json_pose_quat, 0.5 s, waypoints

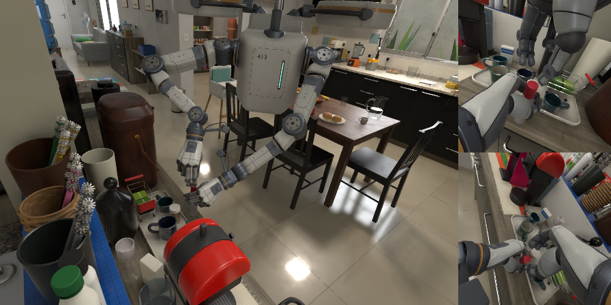R 390 -207 166, -1 0 -100, 100 0 -1, 38, tips 15 20 124, 24 74 125, 6 73 125, -10 40 66, -21 39 60. L 383 -237 71, -6 -82 -57, -98 15 -11, 0, tips 15 -38 123, 23 -46 123, 6 -49 122, -10 -43 55, -22 -42 51. Camera 1075 -9 694, -86 -10 -50, -16 99 7
{"right": {"position": [0.390, -0.207, 0.166], "rotation": [0.004, -0.707, -0.708, 0.002], "gripper": 0.038, "thumb": [0.015, 0.020, 0.124], "index": [0.024, 0.074, 0.125], "middle": [0.006, 0.073, 0.125], "ring": [-0.010, 0.040, 0.066], "little": [-0.021, 0.039, 0.060]}, "left": {"position": [0.383, -0.237, 0.071], "rotation": [0.315, 0.557, -0.690, 0.338], "gripper": 0.000, "thumb": [0.015, -0.038, 0.123], "index": [0.023, -0.046, 0.123], "middle": [0.006, -0.049, 0.122], "ring": [-0.010, -0.043, 0.055], "little": [-0.022, -0.042, 0.051]}}

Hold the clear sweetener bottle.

{"right": {"thumb": [0.015, 0.021, 0.124], "ring": [-0.010, 0.041, 0.065]}, "left": {"position": [0.384, -0.236, 0.072], "gripper": 0.047, "thumb": [0.015, -0.014, 0.124], "index": [0.024, -0.075, 0.125], "middle": [0.006, -0.074, 0.125], "ring": [-0.010, -0.042, 0.061], "little": [-0.022, -0.041, 0.054]}}
